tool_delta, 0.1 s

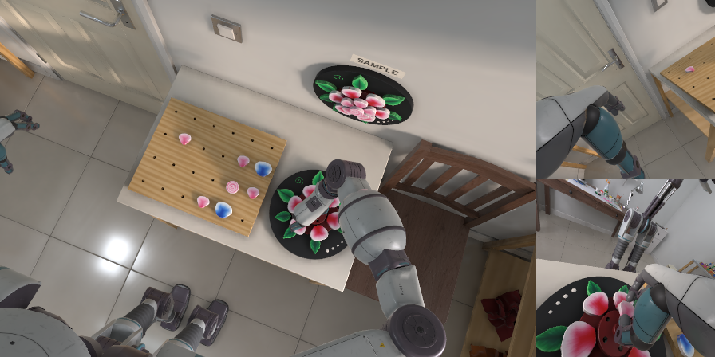R 128 1351 191, -1 100 -1, -83 -1 -55, 18, tips 25 32 134, 25 83 136, 9 56 78. L -701 1176 370, 0 100 1, -36 1 -93, 119, tips 22 14 152, 30 -130 154, 6 -130 154. Base. Camera 1412, 0 97 23, 100 0 0

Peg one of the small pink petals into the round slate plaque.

R500500505500500499485t499507498i501492497m500500500 L500500500
